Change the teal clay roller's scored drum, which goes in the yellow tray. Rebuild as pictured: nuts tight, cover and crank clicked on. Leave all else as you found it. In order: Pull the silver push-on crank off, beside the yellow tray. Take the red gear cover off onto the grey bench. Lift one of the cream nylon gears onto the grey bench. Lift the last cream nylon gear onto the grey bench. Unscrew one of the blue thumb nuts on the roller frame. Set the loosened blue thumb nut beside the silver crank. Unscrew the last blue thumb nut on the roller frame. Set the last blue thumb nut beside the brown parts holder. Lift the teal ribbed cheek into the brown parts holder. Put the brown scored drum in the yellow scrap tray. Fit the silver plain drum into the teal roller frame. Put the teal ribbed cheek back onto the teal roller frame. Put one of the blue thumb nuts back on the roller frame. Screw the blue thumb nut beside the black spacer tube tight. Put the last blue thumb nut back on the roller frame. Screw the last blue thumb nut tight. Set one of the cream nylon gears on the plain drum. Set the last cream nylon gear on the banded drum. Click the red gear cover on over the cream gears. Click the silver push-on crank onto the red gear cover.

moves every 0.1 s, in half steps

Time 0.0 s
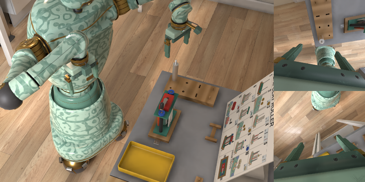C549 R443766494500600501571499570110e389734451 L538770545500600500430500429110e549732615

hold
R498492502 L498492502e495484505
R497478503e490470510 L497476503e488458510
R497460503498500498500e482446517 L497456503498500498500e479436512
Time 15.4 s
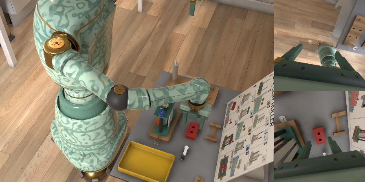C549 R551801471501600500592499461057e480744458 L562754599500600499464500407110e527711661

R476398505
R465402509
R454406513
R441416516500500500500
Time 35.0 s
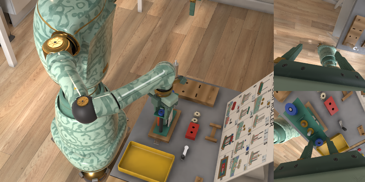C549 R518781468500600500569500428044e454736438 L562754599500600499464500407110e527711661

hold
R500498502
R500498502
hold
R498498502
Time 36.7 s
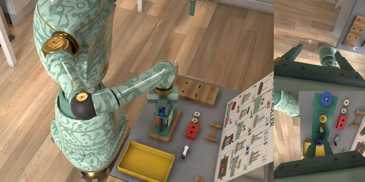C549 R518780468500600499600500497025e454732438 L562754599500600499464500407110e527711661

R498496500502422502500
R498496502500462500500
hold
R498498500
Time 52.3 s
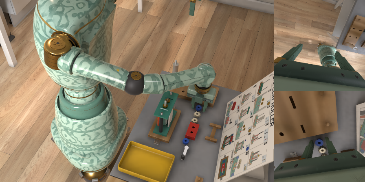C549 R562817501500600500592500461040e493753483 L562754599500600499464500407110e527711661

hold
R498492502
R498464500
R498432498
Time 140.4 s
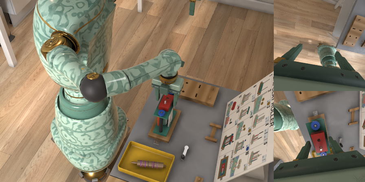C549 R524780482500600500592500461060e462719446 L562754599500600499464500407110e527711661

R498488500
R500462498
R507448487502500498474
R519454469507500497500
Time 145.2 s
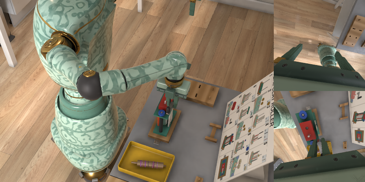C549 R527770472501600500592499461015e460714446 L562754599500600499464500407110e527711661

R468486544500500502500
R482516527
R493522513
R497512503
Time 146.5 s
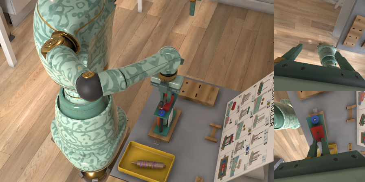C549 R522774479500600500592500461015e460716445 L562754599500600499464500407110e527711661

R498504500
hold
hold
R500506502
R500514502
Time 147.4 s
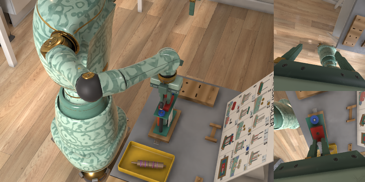C549 R522775479501600499592499461015e460717445 L561754599500600499464500407110e527711661

R498528500
hold
hold
hold
R498506500
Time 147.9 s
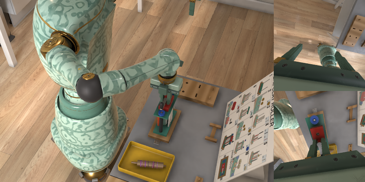C549 R523776479501600499592499461015e460717445 L561754599500600499464500407110e527711661

R498494500
R498492500
hold
R498492502
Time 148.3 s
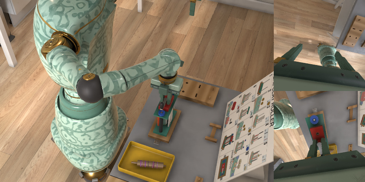C549 R523776479500600500592500461015e460717445 L562754599500600499464500407110e527711661

hold
hold
R498492502500500500519
hold
hold
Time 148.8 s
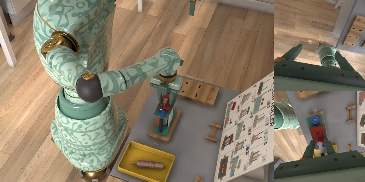C549 R522775479501600500592500461034e459717445 L562754599500600499464500407110e527711661

hold
R500484500 L500500500
R498450500
R486428507500502500540
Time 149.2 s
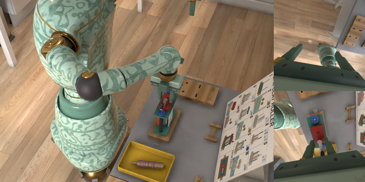C549 R522770479500600500592500461034e459714445 L562754599500600499464500407110e527711661

R465426521500500500540
R441438534500500500540
R422454547
R418468548e463480492
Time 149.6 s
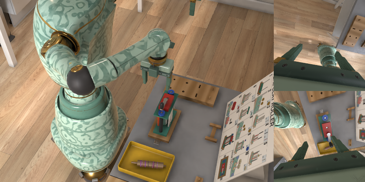C549 R511757486501600500592499461080e452708445 L562754599500600499464500407110e527711661

R430482538e469486493
R454492523
R479498510
R493498503
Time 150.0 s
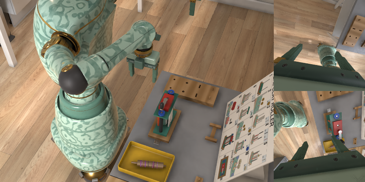C549 R501755491501600500592499461080e448706444 L562754599500600499464500407110e527712661

R498500502
hold
hold
hold
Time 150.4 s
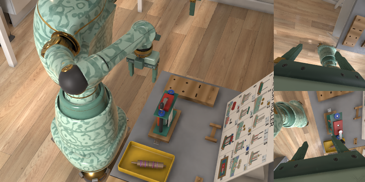C549 R501755491500600500592500461080e448706444 L562754599500600499464500407110e527712661

hold
hold
hold
hold
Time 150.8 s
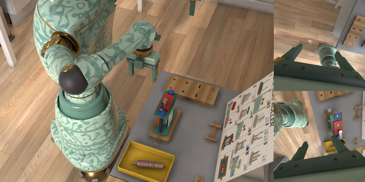C549 R501755491500600500592500461080e448706444 L562754599500600499464500407110e527712661

done
